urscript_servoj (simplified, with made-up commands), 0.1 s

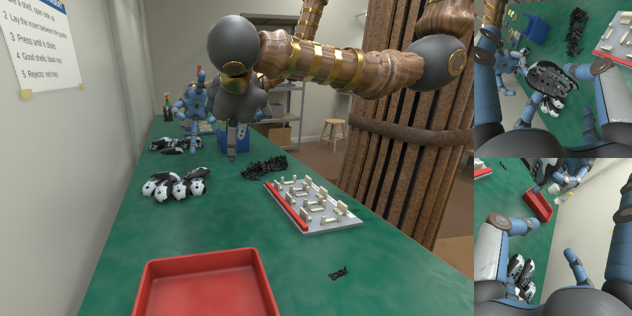R joints 19 7 0 77 74 -100 -20, 589 -133 260, 11 96 -25, 98 -7 18, 72, tips 0 -46 179, 140 0 163, 0 46 179, -146 0 157. L joints 19 3 -17 97 60 -111 -10, 491 36 287, -24 -81 -53, -93 35 -13, 55, tips 0 38 178, 116 0 177, 0 -37 178, -116 0 177. Torso joints 628. Camera 651 644 401, -23 -91 -35, -97 25 -1
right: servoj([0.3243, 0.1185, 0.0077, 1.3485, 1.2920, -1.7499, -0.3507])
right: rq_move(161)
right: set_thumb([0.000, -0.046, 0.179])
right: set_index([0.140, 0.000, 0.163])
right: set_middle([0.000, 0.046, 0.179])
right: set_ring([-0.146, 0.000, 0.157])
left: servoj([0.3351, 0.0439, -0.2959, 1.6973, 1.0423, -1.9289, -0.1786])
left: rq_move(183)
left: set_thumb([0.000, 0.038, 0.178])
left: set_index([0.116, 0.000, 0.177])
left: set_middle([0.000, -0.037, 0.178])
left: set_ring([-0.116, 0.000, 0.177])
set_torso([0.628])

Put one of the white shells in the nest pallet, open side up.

right: servoj([0.3221, 0.1324, -0.0091, 1.3850, 1.1799, -1.7347, -0.4169])
right: set_index([0.146, 0.000, 0.157])
right: set_ring([-0.146, 0.000, 0.158])
left: servoj([0.3347, 0.0105, -0.3049, 1.7573, 0.9191, -1.9787, -0.3105])
left: rq_move(202)
left: set_thumb([0.000, 0.031, 0.175])
left: set_middle([0.000, -0.027, 0.174])
